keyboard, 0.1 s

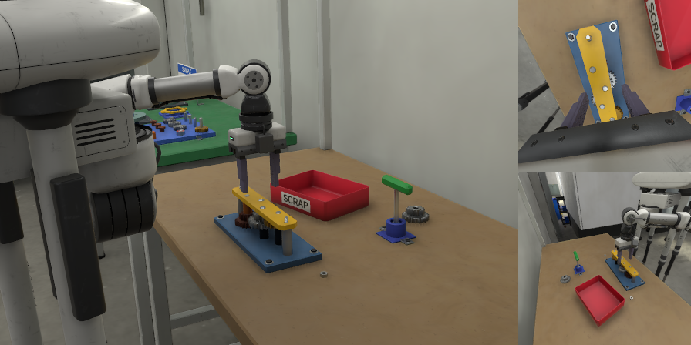R -19 400 1206, 0 100 1, 90 0 43, 60. Base. Camera 1340, -2 30 95, 100 5 0

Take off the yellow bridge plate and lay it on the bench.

> f8 s5
